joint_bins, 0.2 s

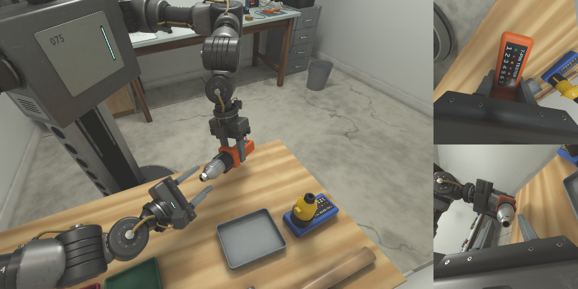R joints 63 54 -94 103 2 24 -75, 539 -139 118, 26 95 -16, 68 -30 -67, 50. L joints 88 8 -93 87 -71 -13 62, 580 -3 85, 25 -22 -94, 93 -21 30, 46. Torso joints 639. Camera 733 -404 554, -33 63 -70, 91 40 -7

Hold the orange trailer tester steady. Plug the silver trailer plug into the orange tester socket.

129 135 129 130 127 133 128 117 129 131 126 124 131 135 105 82 128
